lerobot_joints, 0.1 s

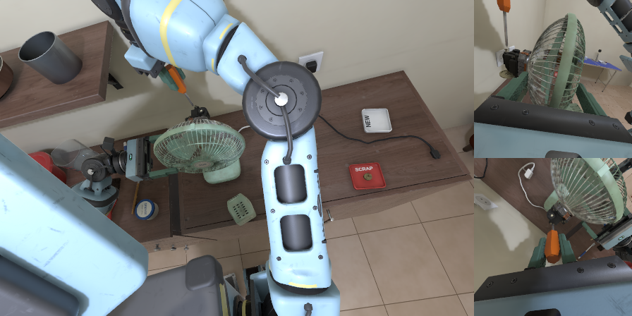R joints 142 18 -98 58 112 -105 -9, 582 -155 417, 3 -2 -100, -77 64 -3, 25. L joints 67 18 -40 98 -72 57 -53, 476 -63 280, -11 -99 -7, -99 11 -2, 94. Torso joints 441. Base. Camera 168 -262 786, 42 5 -91, -26 -95 -18
{"right_j1.pos": 141.9, "right_j2.pos": 17.8, "right_j3.pos": -98.1, "right_j4.pos": 58.2, "right_j5.pos": 111.7, "right_j6.pos": -105.0, "right_j7.pos": -9.4, "right_grip.pos": 22, "left_j1.pos": 67.4, "left_j2.pos": 18.0, "left_j3.pos": -40.2, "left_j4.pos": 97.8, "left_j5.pos": -71.6, "left_j6.pos": 56.8, "left_j7.pos": -52.9, "left_grip.pos": 85, "t1.pos": 441.2, "forward.pos": 0.0, "left.pos": 0.0, "turn_left.pos": 0.0}

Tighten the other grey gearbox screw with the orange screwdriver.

{"right_j1.pos": 140.8, "right_j2.pos": 18.2, "right_j3.pos": -96.3, "right_j4.pos": 57.9, "right_j5.pos": 110.0, "right_j6.pos": -105.5, "right_j7.pos": -37.1, "right_grip.pos": 0, "left_j1.pos": 67.3, "left_j2.pos": 17.9, "left_j3.pos": -40.3, "left_j4.pos": 97.7, "left_j5.pos": -71.8, "left_j6.pos": 56.7, "left_j7.pos": -52.8, "left_grip.pos": 85, "t1.pos": 441.2, "forward.pos": 0.1, "left.pos": 0.1, "turn_left.pos": 0.0}
